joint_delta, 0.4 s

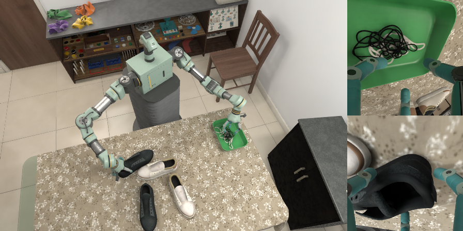R joints 89 82 -110 86 -100 83 -55, 381 -546 68, -1 20 -98, -86 -49 -9, 107, tips 0 -62 147, 53 31 147, -53 31 147. L joints 54 19 -16 67 89 -123 -114, 658 218 115, 24 -36 -90, 96 20 17, 70, tips 0 43 146, 37 -21 147, -37 -21 146. Torso joints 338. Base. Camera 994 -568 1564, -41 32 -85, 64 77 -1

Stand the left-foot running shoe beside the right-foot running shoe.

R476492496490517465504501t500500500i500501500m500500500 L500500500500500500500501t500500500i500500500m500500501 B500500500
